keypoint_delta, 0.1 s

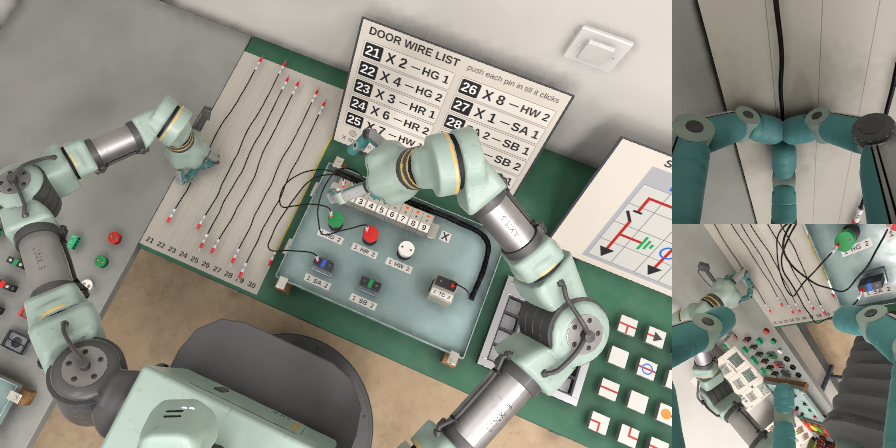R 28 852 316, -50 84 22, 4 27 -96, 78, tips 0 -47 147, 41 24 146, -40 23 146. L -323 1196 473, 0 100 0, 100 0 5, 2, tips 0 6 133, 6 -4 134, -12 -7 132. Base. Camera 1196, 0 96 27, 100 0 0

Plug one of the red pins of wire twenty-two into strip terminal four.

R500500501500500503500502495t500500500i500500500m500500500 L500478501495501499504500499t500495497i494504496m504502499 B500500500
